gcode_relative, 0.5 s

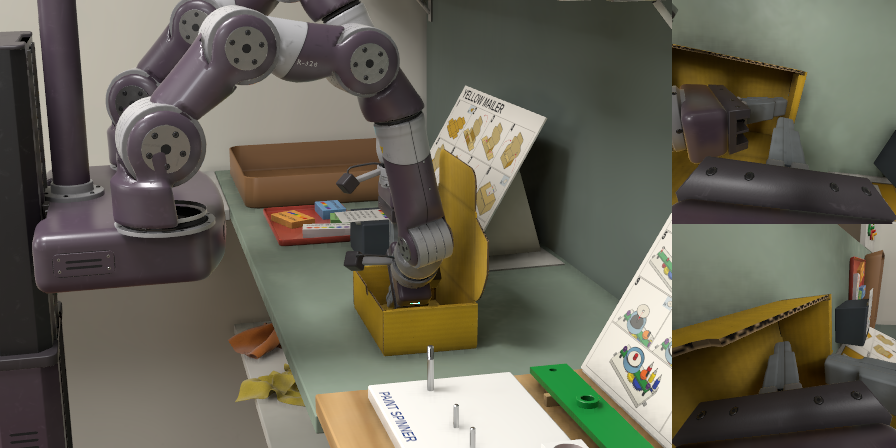R 421 8 16, 1 77 -64, 1 64 77, 0. L 430 20 78, 0 1 -100, 2 100 1, 0. Base. Camera -5 -1613 584, 19 95 -26, 98 -21 -2

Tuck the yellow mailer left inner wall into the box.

T1 G91 G1 X0.9 Y-13.9 Z11.8 A-0.8 B0.0 C0.0 S0.4
T2 G91 G1 X0.3 Y0.3 Z-0.8 A0.0 B0.0 C0.0 S0.3
